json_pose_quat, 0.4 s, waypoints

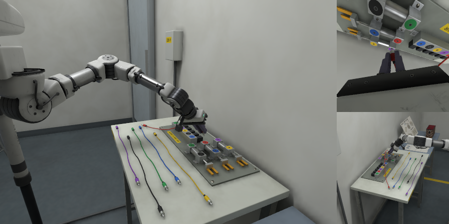R 883 -31 972, 62 10 -78, -48 83 -29, 12. Base. Camera 430 -699 1335, 37 87 -33, 92 -38 1
{"arm": {"position": [0.883, -0.031, 0.972], "rotation": [0.331, -0.289, 0.897, -0.052], "gripper": 0.012}, "base": [0.000, 0.000, 0.000]}

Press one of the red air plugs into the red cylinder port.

{"arm": {"position": [0.907, -0.015, 0.946], "rotation": [0.373, -0.213, 0.900, 0.077], "gripper": 0.000}}
